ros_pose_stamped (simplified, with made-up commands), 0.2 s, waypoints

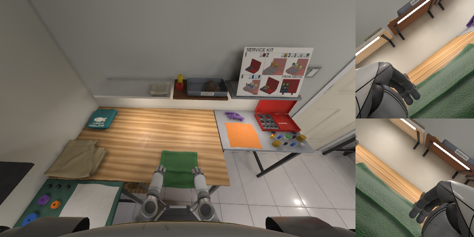R 361 -108 32, 50 3 -87, 86 6 50, 44, tips 14 21 134, 25 81 135, 7 81 136, -11 82 131. L 369 94 33, 50 -7 -86, -86 11 -50, 44, tips 14 -20 134, 24 -81 135, 6 -81 135, -11 -81 132. Base. Head 0 48. Camera 129 0 847, 67 0 -74, 0 -100 0
right_pose: {position: {x: 0.3605, y: -0.1085, z: 0.0322}, orientation: {x: 0.661, y: 0.705, z: 0.188, w: 0.178}}
right_gripper: {position: 0.0444}
right_thumb: {thumb_x: 0.0136, thumb_y: 0.0205, thumb_z: 0.1341}
right_index: {index_x: 0.0247, index_y: 0.0810, index_z: 0.1354}
right_middle: {middle_x: 0.0066, middle_y: 0.0812, middle_z: 0.1356}
right_ring: {ring_x: -0.0113, ring_y: 0.0817, ring_z: 0.1314}
left_pose: {position: {x: 0.3694, y: 0.0945, z: 0.0326}, orientation: {x: -0.637, y: 0.725, z: -0.196, w: 0.171}}
left_gripper: {position: 0.0444}
left_thumb: {thumb_x: 0.0136, thumb_y: -0.0204, thumb_z: 0.1343}
left_index: {index_x: 0.0244, index_y: -0.0810, index_z: 0.1352}
left_middle: {middle_x: 0.0063, middle_y: -0.0810, middle_z: 0.1352}
left_ring: {ring_x: -0.0114, ring_y: -0.0815, ring_z: 0.1317}
base: {forward: 0.0000, left: 0.0000, turn_left: 0.000}
head: {pan: -0.002, tilt: 0.839}

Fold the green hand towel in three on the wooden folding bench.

right_pose: {position: {x: 0.3489, y: -0.1074, z: 0.0298}, orientation: {x: 0.662, y: 0.703, z: 0.190, w: 0.179}}
right_gripper: {position: 0.0550}
right_thumb: {thumb_x: 0.0117, thumb_y: 0.0098, thumb_z: 0.1350}
right_index: {index_x: 0.0247, index_y: 0.0808, index_z: 0.1353}
right_middle: {middle_x: 0.0065, middle_y: 0.0808, middle_z: 0.1356}
right_ring: {ring_x: -0.0112, ring_y: 0.0814, ring_z: 0.1314}
left_pose: {position: {x: 0.3588, y: 0.0955, z: 0.0312}, orientation: {x: -0.636, y: 0.725, z: -0.198, w: 0.174}}
left_gripper: {position: 0.0515}
left_thumb: {thumb_x: 0.0127, thumb_y: -0.0129, thumb_z: 0.1348}
left_middle: {middle_x: 0.0063, middle_y: -0.0807, middle_z: 0.1351}
left_ring: {ring_x: -0.0114, ring_y: -0.0812, ring_z: 0.1317}
